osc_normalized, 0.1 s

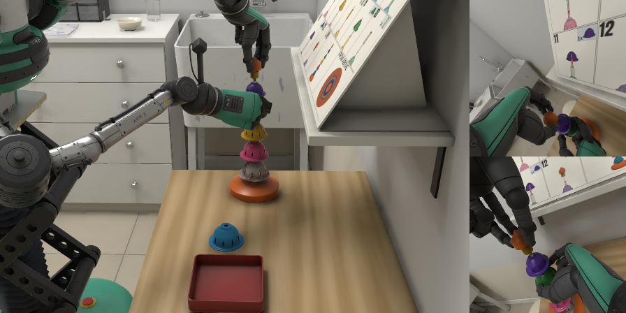R 587 3 211, 22 81 -54, 97 -26 1, 23, tips 16 20 125, 17 71 125, 6 45 63, -10 43 56, -22 42 51. L 587 8 315, 0 0 -100, -46 -89 0, 22, tips 15 -27 124, 23 -64 125, 6 -64 125, -10 -43 55, -22 -41 51. Base. Camera 590 -1102 653, -4 89 -45, 100 4 -1

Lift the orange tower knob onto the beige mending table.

[0.000, 0.000, 0.000, 0.000, 0.000, 0.000, 0.83, 0.004, -0.012, 0.003, -0.002, 0.013, 0.006, 0.000, 0.000, 0.000, 0.000, 0.000, 0.000, 0.000, 0.000, 0.000, 0.004, 0.001, 0.000, 0.000, 0.000, -0.159, 0.87, 0.000, 0.020, 0.004, 0.004, -0.012, 0.004, 0.001, -0.013, 0.002, 0.000, 0.000, 0.000, 0.000, 0.000, 0.000, 0.000, 0.000, 0.000]
